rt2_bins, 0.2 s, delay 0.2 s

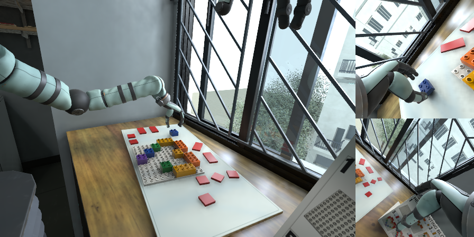R 470 -170 403, 0 0 -100, 100 0 0, 81, tips 13 -10 103, 18 89 104, 3 90 105. L 658 353 60, -1 1 -100, -100 6 1, 44, tips 13 -11 104, 20 -67 105, 5 -67 105. Camera 296 -316 356, 47 82 -33, 88 -48 5

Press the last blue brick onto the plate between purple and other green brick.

0 128 128 128 128 128 128 0 128 128 128 128 128 128 128 128 128 128 128 127 127 129 128 117 128 128 128 128 128 128 128 128 128
